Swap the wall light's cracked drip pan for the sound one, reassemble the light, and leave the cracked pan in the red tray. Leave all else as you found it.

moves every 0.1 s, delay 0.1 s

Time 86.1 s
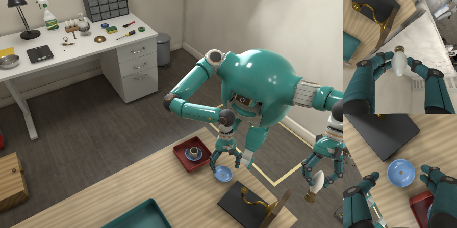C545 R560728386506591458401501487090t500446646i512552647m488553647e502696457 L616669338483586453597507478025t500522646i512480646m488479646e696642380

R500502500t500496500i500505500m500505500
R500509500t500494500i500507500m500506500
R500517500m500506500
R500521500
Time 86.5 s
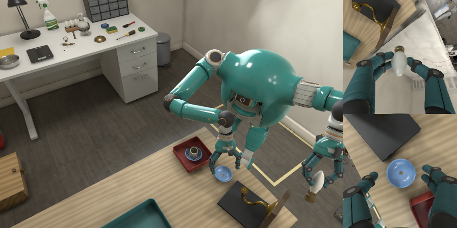C545 R560732386506591458401501487100t500441646i512558647m488558647e503699458 L616669338483586453597507478025t500522646i512480646m488479646e696642380

R500521500
R499517500
R499512501
R500506500
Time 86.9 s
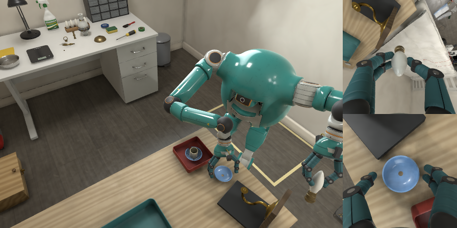C545 R560739386506591458401501487102t500440646i512559647m488559647e503703459 L616669338483586453597507478025t500522646i512480646m488479646e696642380

hold
R500501500
hold
Rt500506500i500497500m500496500
Rt500507500i500496500m500495500
Ri500496500
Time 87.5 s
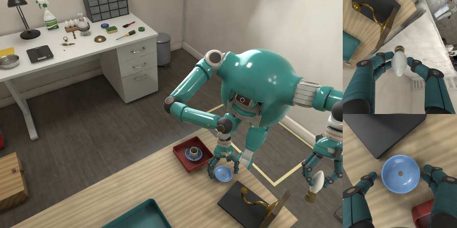C545 R560740386506591458401500487098t500443646i512558647m488559646e503703459 L616669338483586453597507478025t500522646i512480646m488479646e696642380

Rt500502500i500496500m500494500
Ri500496500m500494500
Ri500496500
Rt500501500i500496500m500494501
Rt500502500i500495500m500493501
Rt500503500i500495500
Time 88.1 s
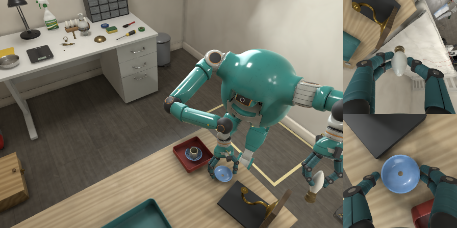C545 R560739386506591458401500487086t500447646i512549647m488552646e503703459 L616669338483586453597507478025t500522646i512480646m488479646e696642381

Rt500503500i500495500
Rt500503500i500495500m500495500
Rt500503500i500495500m500495500
Rt500503500i500495500m500495500
Rt500503500i500495500m500494500
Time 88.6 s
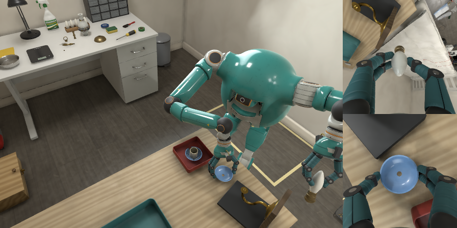C545 R560739386506591458401500487078t500451646i512544647m488548646e503703459 L616669338483586453597507478025t500522646i512480646m488479646e696642380

Rt500498500i500501500
Rt500498500i500501500m500494500
Rm500494501
hold
Rm500494501
Rm500495500
hold
Rm500495500
Rm500495500
Rm500495500
Rm500495500
Rm500495500
Rm500495500
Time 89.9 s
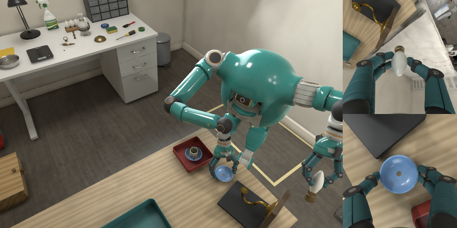C545 R560739386506591458401500487077t500449646i512545647m488541646e503703459 L616669338483586453597507478025t500522646i512480646m488479646e696642380

hold
Rm500495500
Rt500502500m500499500
Rt500506500i500497500m500497500
Rt500510500i500494500m500494500
R500500500t500511500i500493500m500492500
R500492500m500491500
R500481500i500492499m500490499e498487496
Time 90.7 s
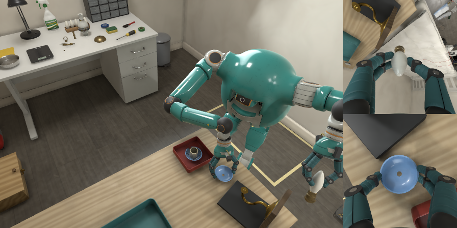C545 R560738386506591458401501487073t500452646i512544647m488541647e503703459 L616669338483586453597507478025t500522646i512480646m488479646e696642380

R500468499e497480493
R500460499t500510499e499477491 Li500512496m500513495
R500456497e501475489
R502453494
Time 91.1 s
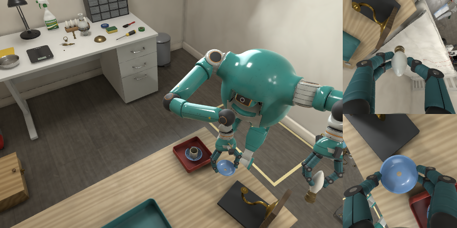C545 R560722385506590458401501487072t500452645i512543646m488540646e502693455 L616669338483586453597507478025t500522646i512480647m488480646e696642381

R506457486
R509462476500498501500
R512474467500496501500
R515486460500495500500
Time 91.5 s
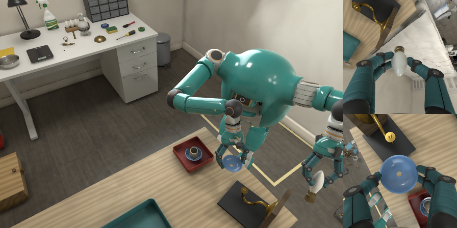C545 R564706375507591458401501484072t500452645i512543646m488540646e510682447 L616669338483586453597507478025t500522646i512480647m488480646e696642381

R516495458500495500500
R515500460499496501500
R512503468499497501500
R508504476
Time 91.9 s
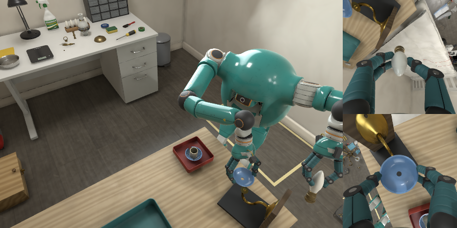C545 R570705359510591460403501477072t500452645i512543646m488540646e523677438 L616669338483586453597507478025t500522646i512480647m488480646e696642380

R505506486
R503508493
R500506497499500500500
hold
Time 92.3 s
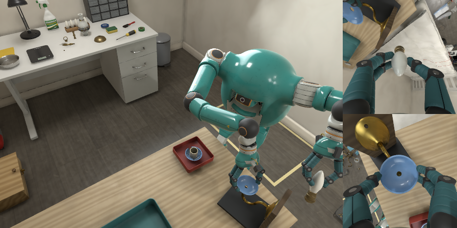C545 R572708355510591459403500477072t500452645i512543646m488540646e526678437 L616669338483586453597507478025t500522646i512480647m488480646e696642381

hold
hold
R500503501e497499501
R500507501
R500509501
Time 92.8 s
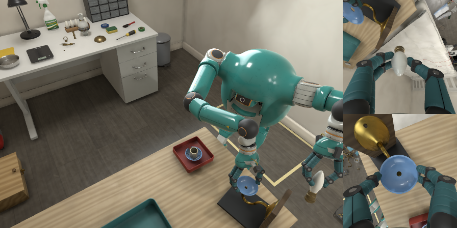C545 R572709355510591459403500477072t500452645i512543646m488540646e525678437 L616670338483586453597507478025t500522646i512480647m488480646e696642380

R500509500
R500508500
R500507500
R500505500
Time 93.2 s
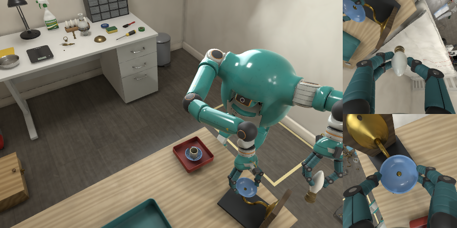C545 R572712355510591459403500477072t500452645i512543646m488540646e525681438 L616669338483586453597507478025t500522646i512480647m488480646e696642380

hold
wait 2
Rt500505500i500497500m500496500
Rt500501500i500500501m500499500
Rt500499500i500502500m500501500
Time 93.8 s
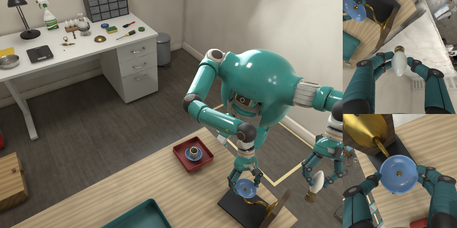C545 R572713355510591459403500477074t500452645i512544647m488541647e525681438 L616669338483586453597507478025t500522646i512480647m488480646e696642380

Rt500497500i500503500m500503500
Rt500496500i500504500m500504500
Rt500492500i500508500m500512500
Rt500495500m500510500
Rt500499500
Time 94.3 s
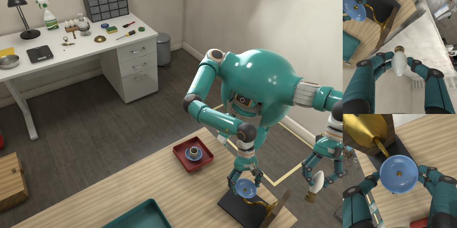C545 R572713355510591459403500477087t500445645i512550647m488549647e525681438 L616669338483586453597507478025t500522646i512480647m488480646e696642380

hold
hold
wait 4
R500494500
R500485500
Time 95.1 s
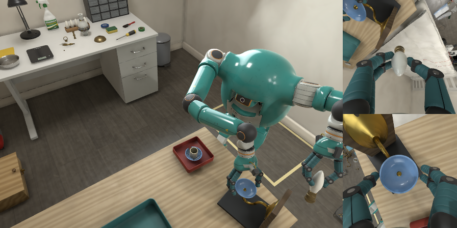C545 R572713355510591459403500477090t500446645i512553647m488553647e525680437 L616669338483586453597507478025t500522646i512480647m488480646e696642380

R498475502
R494466507
R488471516500501500500
R479488529499504500500e470498515
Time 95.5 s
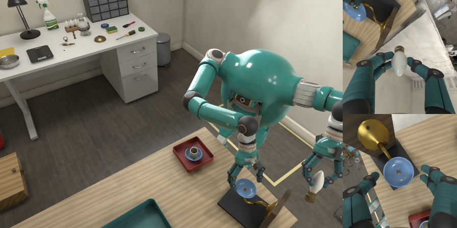C545 R570701357510591459403500477090t500446645i512553647m488553647e522675438 L616669338483586453597507478025t500522646i512480647m488480646e696642380

R472504536499506500500
R471513538499507500500
R473517537499507499500
R473518537499507499500
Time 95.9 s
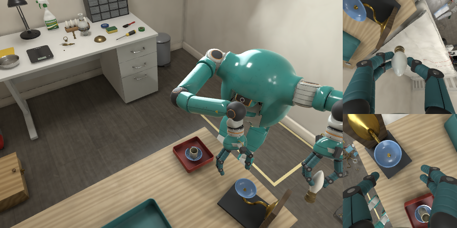C545 R558703372506589456401500486090t500446645i512553647m488553647e506681449 L616669338483586453597507478025t500522646i512480647m488480646e696642381

R472518537499507500500
R472518537499507500500
R473518537499507500500
R473518537499507500500e475512539
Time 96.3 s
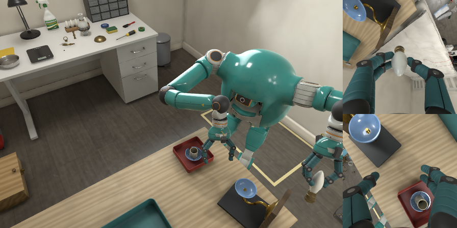C545 R546710389501588453400500497090t500446645i512553647m488553647e493689465 L616669338483586453597507478025t500522646i512480647m488480646e696642381

R472518536499507500500e476509542
R472517536499507500500
R476516533499506499500
R480514527499505500500
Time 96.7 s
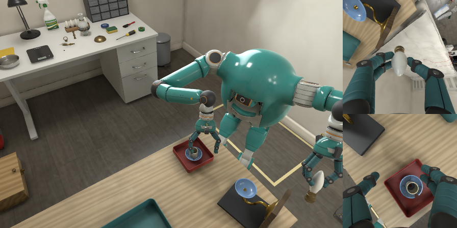C545 R534718405496587451400500508090t500446645i512553647m488553647e484694483 L616669338483586453597507478025t500522646i512480647m488480646e696642381

R485512520500503500500
R491511513
R495508507
hold
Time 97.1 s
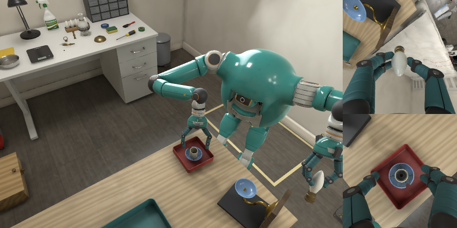C545 R528723413494587450401500512090t500446645i512553647m488553647e481696493 L616669338483586453597507478025t500522646i512480647m488480646e696642381

hold
hold
R500503500t500512500i500492500m500492500
R500507500t500516500i500489500m500488500
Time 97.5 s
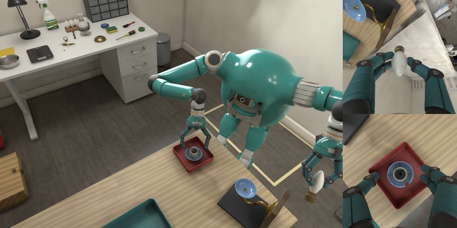C545 R528724413494587450401500512087t500448645i512552647m488552647e481696493 L616669338483586453597507478025t500522646i512480647m488480646e696642381

R500508499t500513500i500489500m500488500
R500508499t500505500i500488500m500488500
R500508500t500501500i500495500m500495500
R501508500t500502500i500495500m500495500
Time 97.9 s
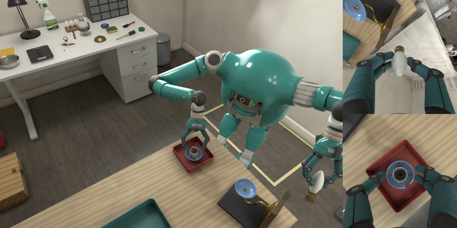C545 R527728413494587451401500512061t500460645i512538647m488538647e482698494 L616669338483586453597507478025t500522646i512480647m488480646e696642381

R501507500t500504500i500496500m500496500
R500507500t500505500
R500508500t500503500
R501508500t500502500
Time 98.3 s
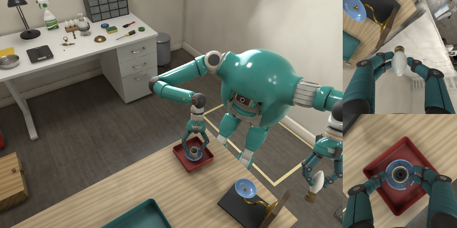C545 R528731413494587451401500512053t500464645i512535647m488534647e482700495 L616669338483586453597507478025t500522646i512480647m488480646e696642381

R501507500
R500507500
hold
hold
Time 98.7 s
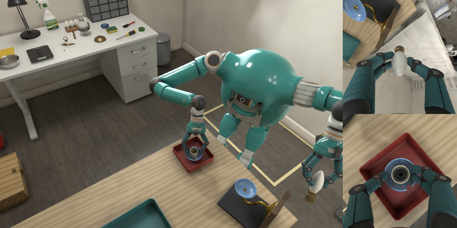C545 R528734413494587451401500512052t500465645i512535647m488534647e483701495 L616669338483586453597507478025t500522646i512480647m488480646e696642381

R500500500
hold
Rt500504500i500495500m500496500
Rt500505500m500495500
Rt500505500i500495500m500495500
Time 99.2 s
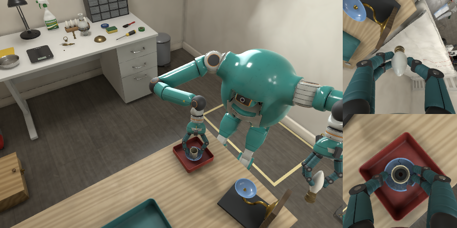C545 R528734413494587451401500512047t500468645i512532647m488531647e483701495 L616669338483586453597507478025t500522646i512480647m488480646e696642381

Rt500505500i500494500m500495500
Rt500505500i500494500m500495500
Rt500505500i500494500m500495500
Rt500505500i500494500m500495500
